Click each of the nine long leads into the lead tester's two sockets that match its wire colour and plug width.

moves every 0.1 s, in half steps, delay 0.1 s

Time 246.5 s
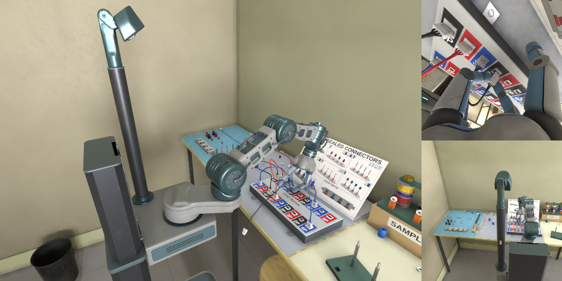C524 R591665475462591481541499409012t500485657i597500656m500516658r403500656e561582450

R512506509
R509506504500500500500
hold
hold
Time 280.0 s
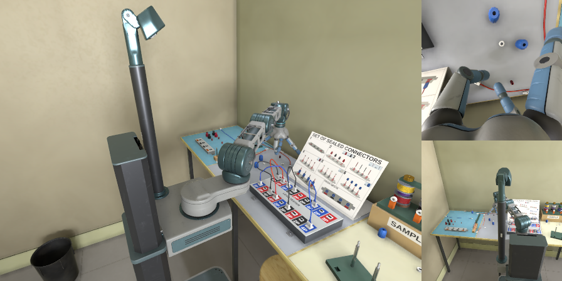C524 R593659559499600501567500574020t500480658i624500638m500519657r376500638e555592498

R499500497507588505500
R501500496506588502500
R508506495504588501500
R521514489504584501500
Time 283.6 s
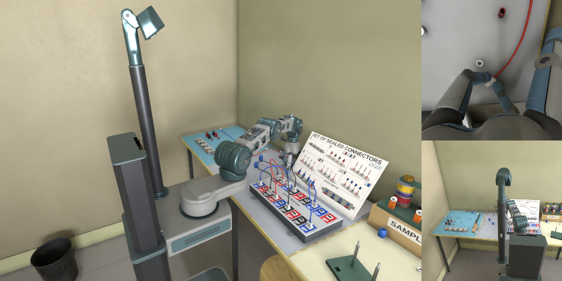C524 R611679549501600504591500459009t500487657i623500639m500514657r377500639e562599496

Rt500507496i493500505r507500506
Ri493500505r507500505
Ri493500505r507500505
Ri493500505r507500505
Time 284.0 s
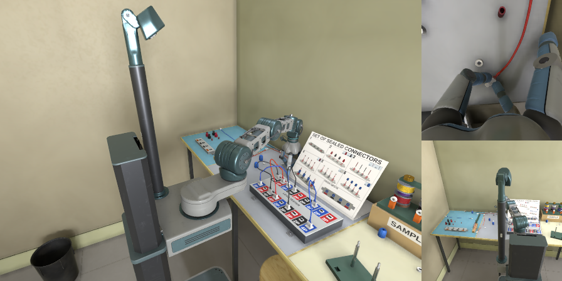C524 R611679549502600504591500459008t500487657i614500646m500514657r386500646e562599496

Ri493500505r507500505
R500506500t500506497i493500504m500490495r507500505e504514500
R500510500i493500504m500491496
R500512500t500505498i493500504m500492496r504500502
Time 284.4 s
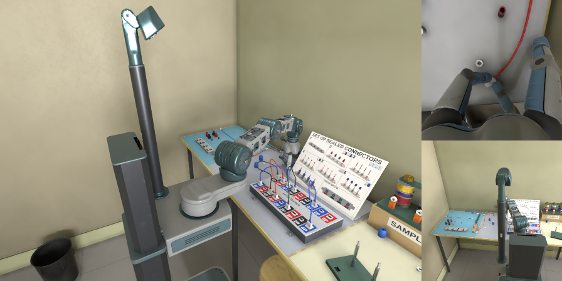C524 R611679549501600503591500458008t500487657i606500652m500514657r389500649e562600496

Ri493500503r502500501
R500510500m500493496
R500502500i498500501m500493497r506500503
R499494502t500504498
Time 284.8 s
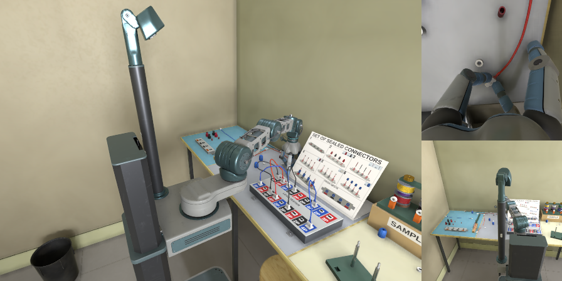C524 R611679549501600503591500458008t500487657i598500655m500514657r389500649e562600496

R497486503i502500499r506500504
R494472504r507500504
R490460505503498499500
R489458507i501500499r502500501
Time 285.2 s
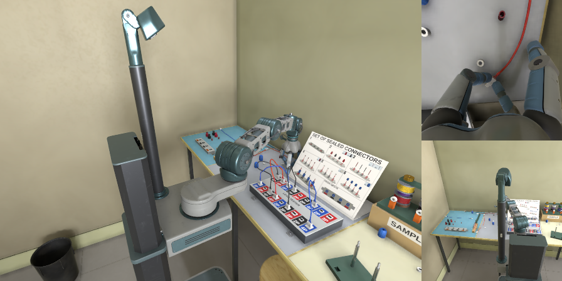C524 R610675550501600504591500458008t500487657i600500654m500514657r397500653e561595495

R490466505i501500500r501500500
R494478504
R497490503
hold
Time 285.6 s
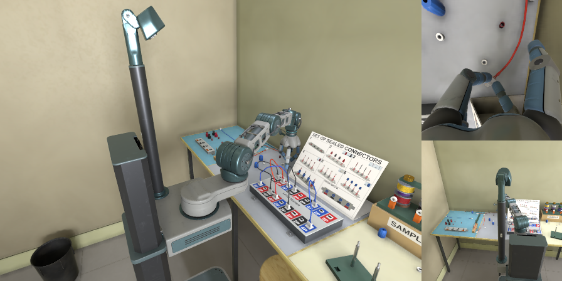C524 R608669551502600505591500459008t500487657i601500654m500514657r399500654e560592495

hold
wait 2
R492506505
R484514513
R477520521
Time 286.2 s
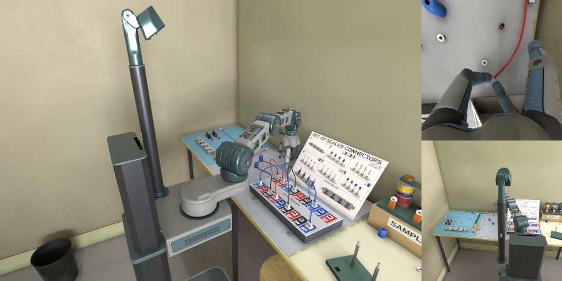C524 R607670552502600505591500459008t500487657i601500654m500514657r399500654e559592496

R474524522497498501500
R476524519
R482522514
R492518505
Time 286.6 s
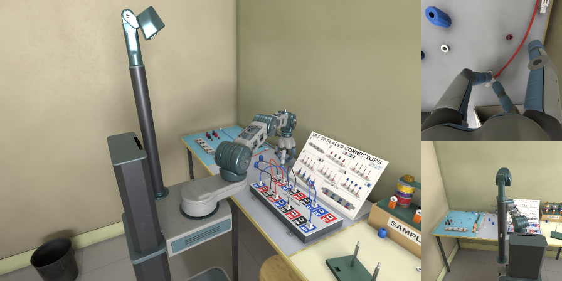C524 R602674556501600503592500460008t500487657i601500654m500514657r399500654e557595499

R497514501
hold
hold
hold
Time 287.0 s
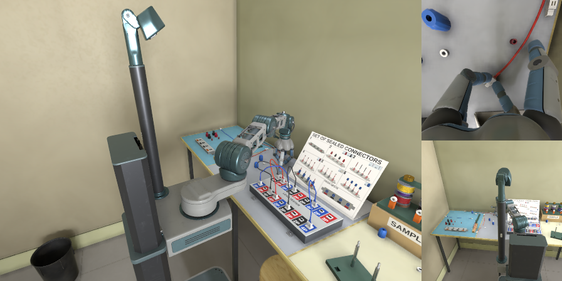C524 R602677557501600503592500460008t500487657i601500654m500514657r399500654e557596500

R500504500t500503499i502500499r498500499
R500508500t500502499i503500498m500494497r496500498
R500508500i505500497r495500497
R500510500t500502499i505500497m500495497r495500497
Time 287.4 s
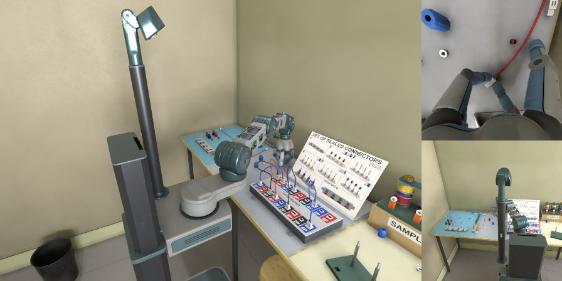C524 R602677557501600504592500460008t500487657i604500653m500514657r396500652e557596500

Ri505500497m500496498r495500497
Ri505500497r495500497
Ri504500497r496500498
Ri504500497m500497499r496500498
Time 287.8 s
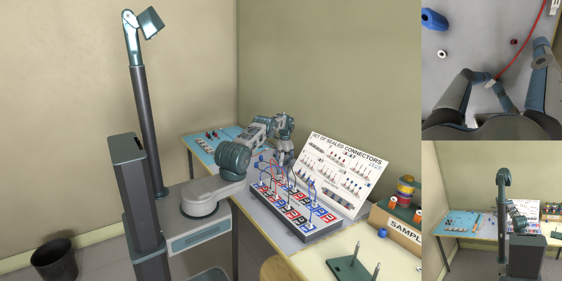C524 R602678557501600504592500460009t500486657i609500649m500514657r390500649e557597500

Ri503500498r497500498
hold
Ri502500499
hold
R500498500t500505498m500492496r499500499
R500490500t500509496i497500502m500486493r503500502
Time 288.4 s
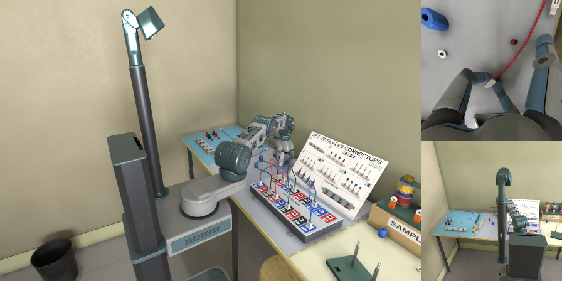C524 R602678557501600504592500460009t500486657i613500647m500514657r387500647e557597500

R497476501t500512494i493500505m500482490r506500504
R497458503i493500505r507500504
R495440509i493500504r507500504
R490426520497498501500i495500503r507500504
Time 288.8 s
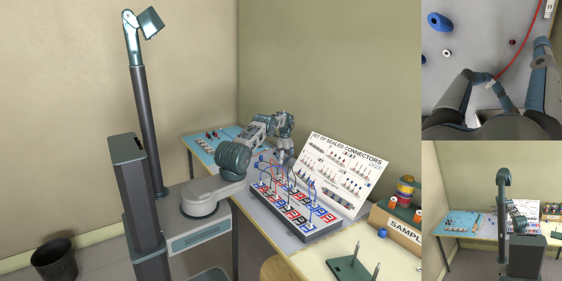C524 R601672557501600504592500460007t500487657i607500651m500514657r393500650e556593500

R484412530501496496500i496500502e481484512
R478398541511496489500i495500502r505500503
R474386546518496486500i496500502r505500503
R470384551522494483500i496500502
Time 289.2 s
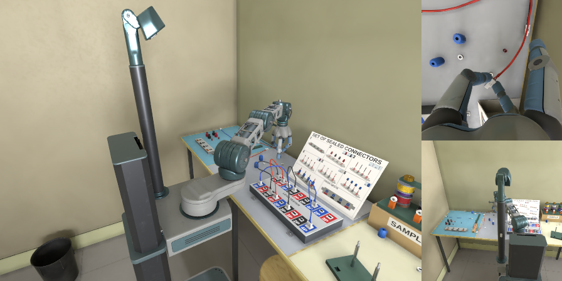C524 R598652565506599508592498462007t500487657i601500654m500514657r399500654e551584500

R467388558522494481500
R465390557523496483500
R464392561523498485500
R461396564524498488500
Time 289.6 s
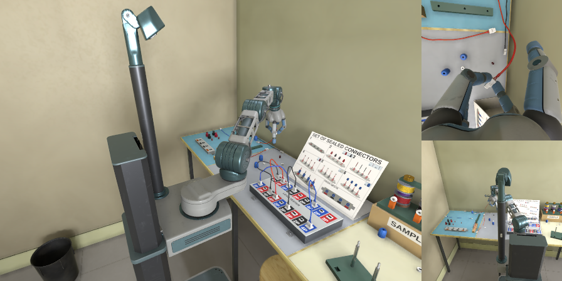C524 R591628577518595525593492464007t500487657i599500655m500514657r402500656e542574499

R457398567527498487500
R459396562529500485500
R461390552530502488500e466478500
R462386539530504490500
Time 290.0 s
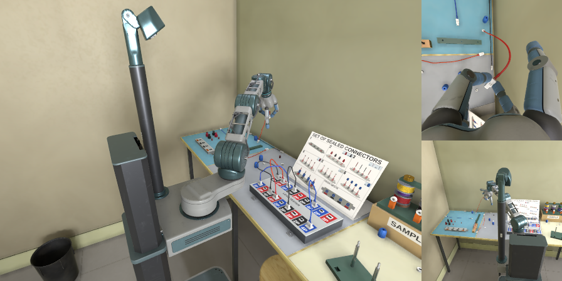C524 R583606591527586543592490463007t500487657i599500655m500514657r402500656e534568501

R469388503525510497500
R469396458514518508500
R473416419502526518500
R476442395490530526500
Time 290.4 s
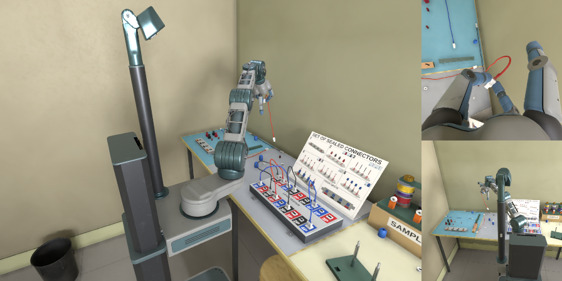C524 R576583588531580552588497453007t500487657i599500655m500514657r402500656e528559494

R474464383485532528500
R473474374491534524500
R472482370497534520500
R476490365500536517500
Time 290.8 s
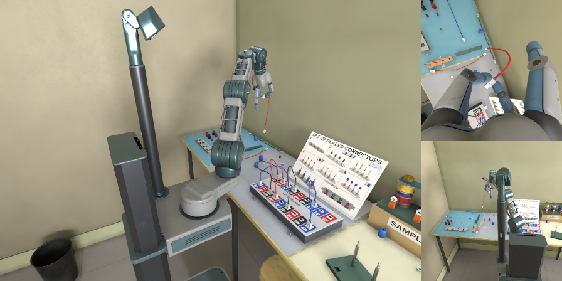C524 R570575564526587541574509434007t500487657i599500655m500514657r402500656e522548480

R482500395499528513500
R488506448498514506500
hold
hold
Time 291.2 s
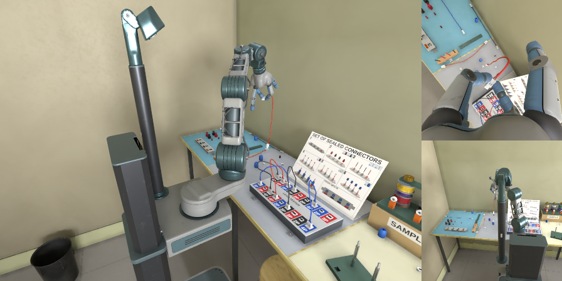C524 R567573547527589538562514423007t500487657i599500655m500514657r402500656e520544468

hold
R501500496
hold
hold
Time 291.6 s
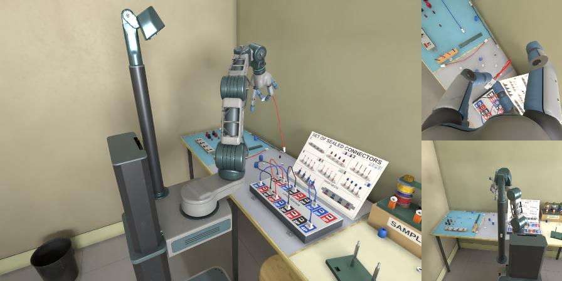C524 R567574547526589537562514423007t500487657i599500655m500514657r402500656e520544469

hold
hold
hold
R488526459496516511500
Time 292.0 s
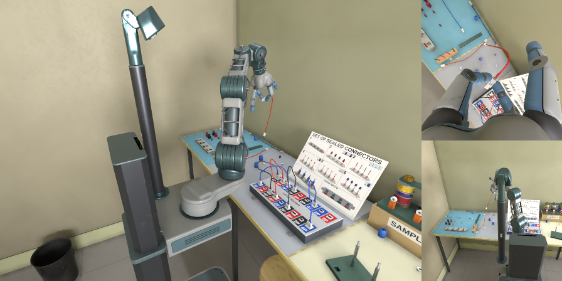C524 R567574547526589537562514423007t500487657i599500655m500514657r402500656e520544469

R472554421490528522500
R460576414484528524500
R449590436478520524500
R436600454474512524500
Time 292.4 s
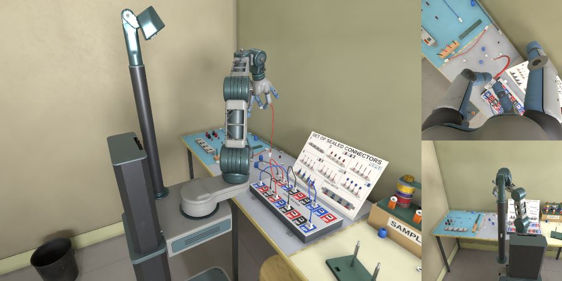C524 R560586533519595526546514413007t500487657i599500655m500514657r402500656e523544455

R428596460474506524500
R427586462477502521500
R429578469478500519500
R429582473482500514500
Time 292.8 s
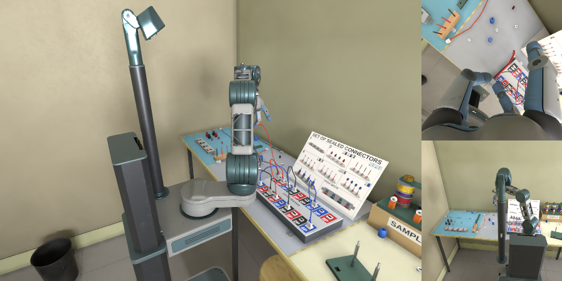C524 R545607524506600507541504409007t500487657i599500655m500514657r402500656e525549450

R430592471490500509500
R429600469495500507500
R430608469
R436612471
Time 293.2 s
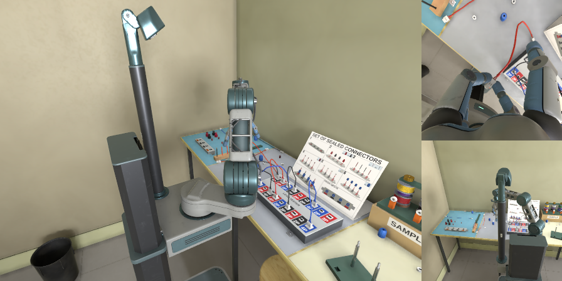C524 R530627517501600499540499408007t500488657i599500655m500514657r402500656e522553446

R438612472
R440612473
R442614474
R447608476503498499500
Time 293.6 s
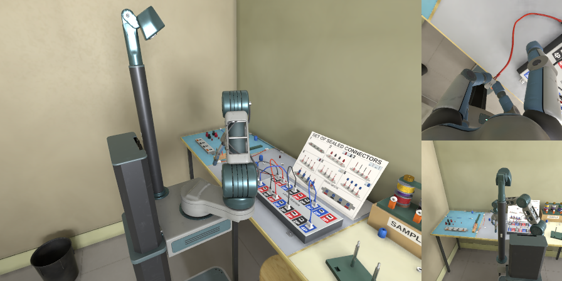C524 R517651512500600499540499409007t500488657i599500655m500514657r402500656e516556448

R455596478
R464580482
R471568487
R479550492501500498500e490510526
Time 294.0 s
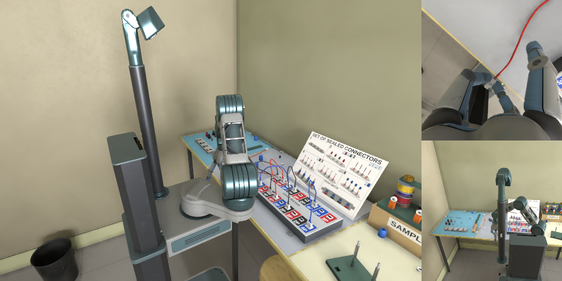C524 R508670508501600500541500409007t500488657i599500655m500514657r402500656e512560453

R486534492e495502524
R489524494503500499500
R489520494504500495500
R491518496504500491500
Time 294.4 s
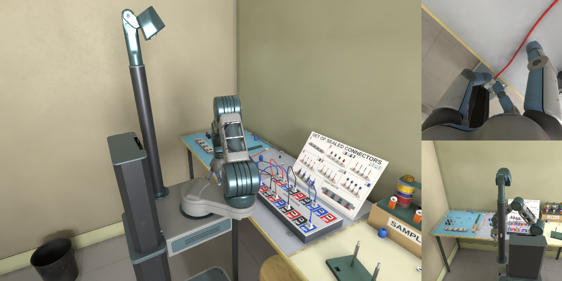C524 R504678506502600501541500409007t500488657i599500655m500514657r402500656e510561456

R494518498504500489500
R498512499505500491500
hold
R500502500501500498500
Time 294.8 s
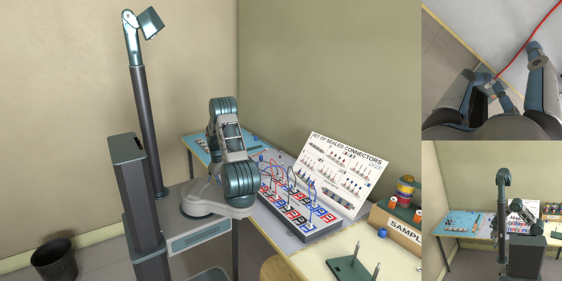C524 R504681506509600504541500409007t500488657i599500655m500514657r402500656e507562456

hold
hold
Rt500507496i499500500m500487493
Rt500502499m500496498
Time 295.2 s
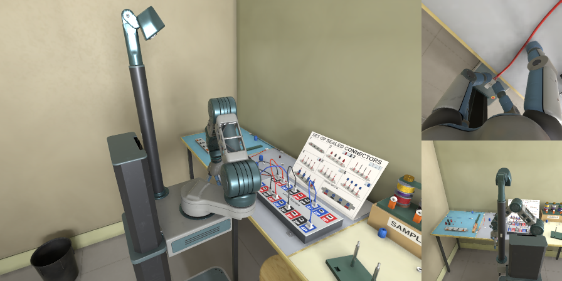C524 R504681506509599504541500409007t500487657i598500655m500514657r402500656e507562457

Rt500499500i501500500m500501500
Rt500497500i501500500m500504500
Rt500494500i502500499m500505500r498500499
Rt500492500i513500492m500507500r486500492
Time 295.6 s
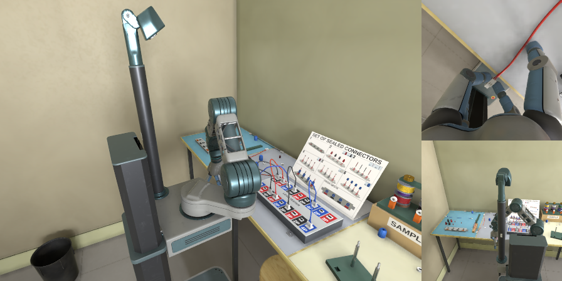C524 R504681506509599504541500409013t500485657i599500655m500517657r402500656e507562457

Rt500495500i515500491m500504500r485500491
Ri517500489r485500491
R500498500i514500490r486500490
R500490500i510500492r488500491
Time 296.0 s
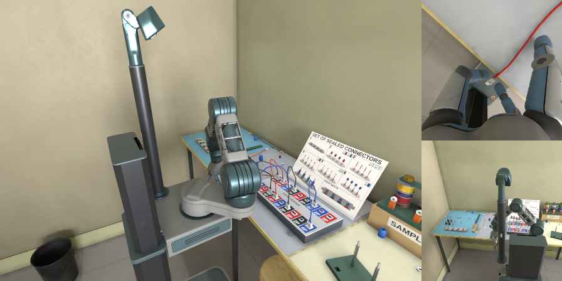C524 R504681506509599504541500409024t500479657i615500646m500521657r386500647e507562457

R500480500i507500494r492500493
R500468500
R500458500e509472486
R500452500r499500499
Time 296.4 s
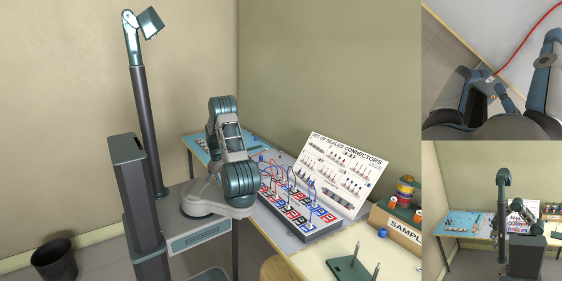C524 R504676506509599504541500409024t500479657i623500639m500521657r377500639e508558454

R500454500r499500499
R500472500
R500490500
hold
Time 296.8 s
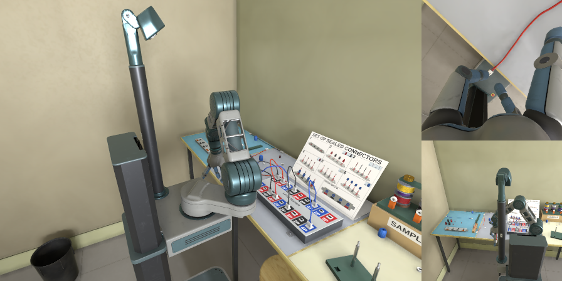C524 R503668506509599505541500409024t500479657i624500638m500521657r376500638e509555451

hold
hold
B495500500
B482500500
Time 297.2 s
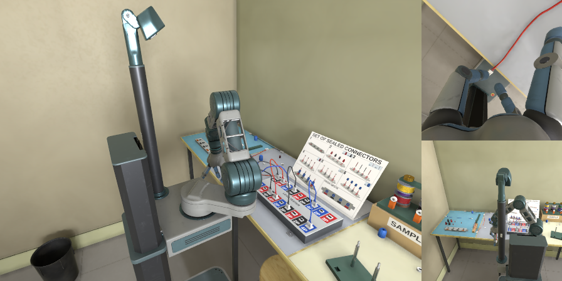C524 R503669506509600504541500409024t500479657i624500638m500521657r376500638e509555451

B468500500
B462500500
B468500500
B482500500
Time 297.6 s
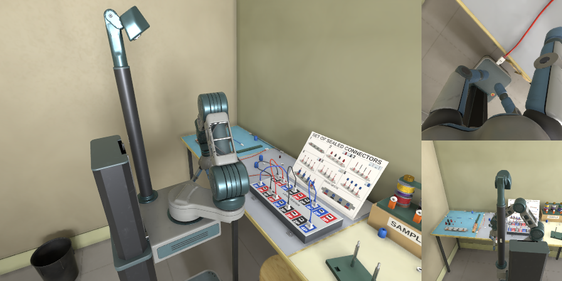C524 R490668499509599504541500409024t500479657i624500638m500521657r376500638e496555444

hold
hold
hold
hold
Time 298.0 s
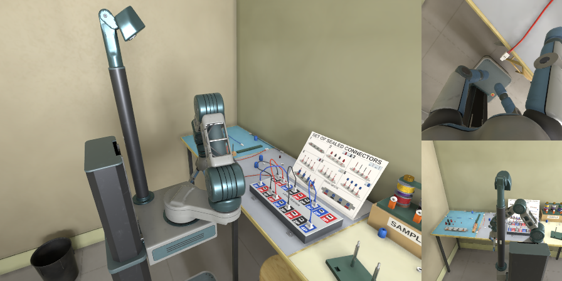C524 R489669499509599504541500409024t500479657i624500638m500521657r376500638e495555444

hold
hold
R514500508499490502500m500499500
R532502518499476504500t500504498i499500501m500493497r501500501
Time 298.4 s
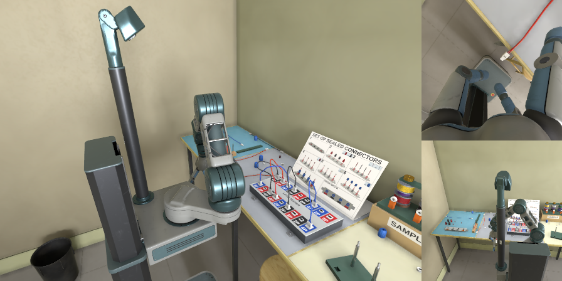C524 R490668499509600504543500410023t500479657i624500638m500521657r376500638e495555444

R551502530496462505500t500502499i500500499m500497499r501500500
R561504536496450505500t500506498i498500502m500492496r502500502
R562504534496434505500t500508496i493500506m500488494r507500506
R551502528496418505500t500509496m500487493
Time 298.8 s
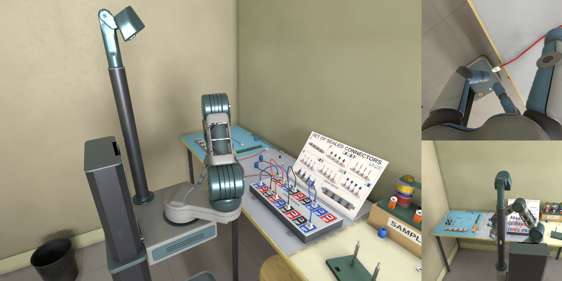C524 R501669506504600504573500431009t500485654i621500640m500513653r379500641e502557449

R532502518494410504500t500496502i502500498m500505503r498500498
R514502508495406502500t500497502i501500499m500503502r499500499
R506500502497404501500t500492504i506500495m500512506r494500495
R503500499498404499500m500508504e501504503
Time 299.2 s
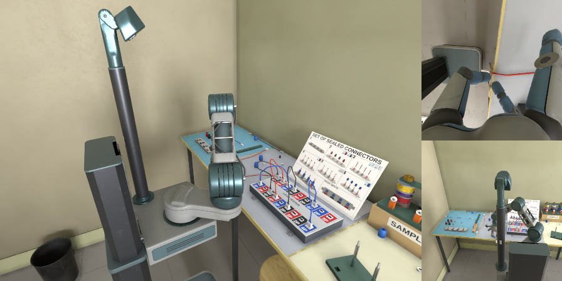C524 R506670508500600501600500492010t500484655i621500641m500513654r379500641e506557453

R500502500498406499500
R498502499496406499500
R500500500496404499500
R500500500497404497500
